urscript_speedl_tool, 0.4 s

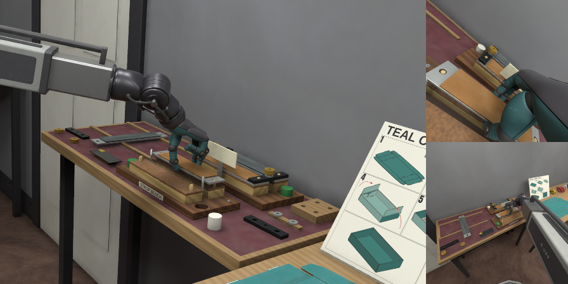R -26 463 1373, 2 100 2, 79 -3 62, 45, tips 14 16 122, 24 76 123, 6 76 123, -8 29 64, -17 31 57. Base. Camera 527, 2 28 96, 100 -9 0

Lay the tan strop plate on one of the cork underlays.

speedl(in_tool([-0.007, 0.001, 0.007, 0.00, 0.00, 0.00]), a=5)
rq_move(173)
set_thumb([0.000, 0.000, 0.000])
set_index([0.000, 0.000, 0.000])
set_middle([0.000, 0.000, 0.000])
set_ring([0.000, 0.000, 0.000])
set_little([0.000, 0.000, 0.000])
set_base([0.000, 0.000, 0.000])
